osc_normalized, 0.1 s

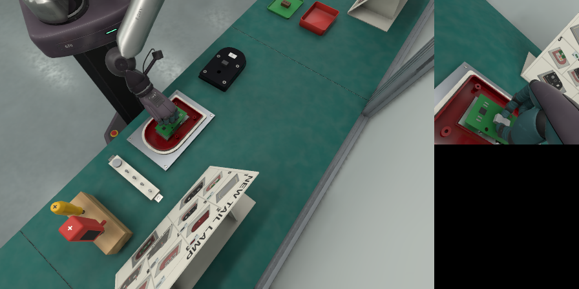R 358 135 64, 0 -1 -100, 91 41 0, 2, tips 16 34 124, 17 58 125, 7 45 63, -10 43 56, -22 42 50. Base. Camera 773 98 753, -34 18 -92, 47 88 0

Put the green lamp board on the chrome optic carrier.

[-0.002, 0.001, -0.020, 0.000, -0.001, -0.011, 1.00, 0.000, 0.000, 0.000, 0.000, 0.000, 0.000, 0.000, 0.000, 0.000, 0.000, 0.000, 0.000, 0.000, 0.000, 0.000, 0.000, 0.000, 0.000]
